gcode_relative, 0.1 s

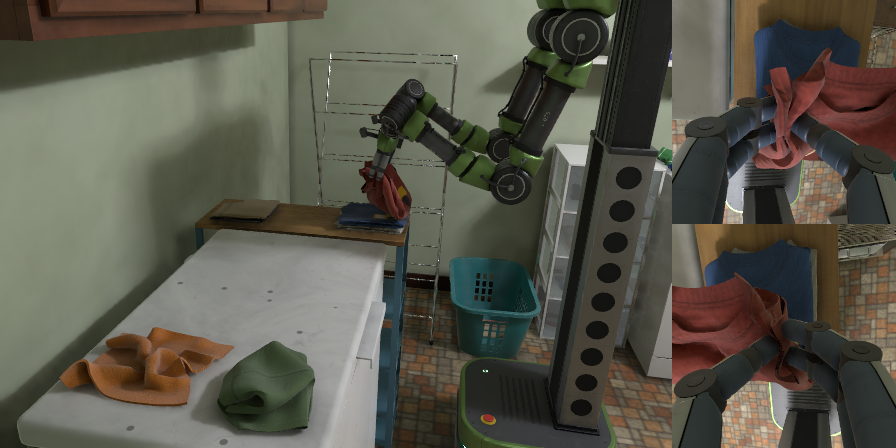R 553 -54 1039, 28 17 -94, 2 -98 -17, 1, tips 0 -12 145, 12 7 147, -12 7 147. L 556 88 1038, 28 -17 -94, -1 -98 17, 3, tips 0 12 146, 12 -7 147, -12 -8 146. Base. Camera 348 1690 1496, 19 -91 -36, -98 -21 2

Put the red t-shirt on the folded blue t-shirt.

T1 G91 G1 X4.3 Y-0.1 Z-7.0 A-0.2 B0.8 C0.0 S0.0
T2 G91 G1 X4.7 Y0.0 Z-7.3 A0.1 B0.8 C0.1 S0.0
